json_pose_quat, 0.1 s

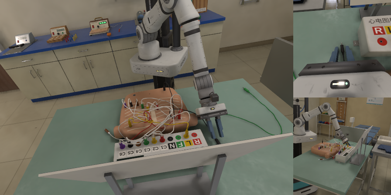R 525 499 814, 61 40 -68, 55 -84 0, 22. Base. Camera 992 486 1374, -67 -41 -62, -42 90 -14
{"arm": {"position": [0.525, 0.499, 0.814], "rotation": [0.115, -0.877, -0.263, -0.384], "gripper": 0.022}, "base": [0.000, 0.000, 0.000]}

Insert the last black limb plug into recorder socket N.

{"arm": {"position": [0.532, 0.504, 0.801], "rotation": [0.115, -0.875, -0.263, -0.389]}}
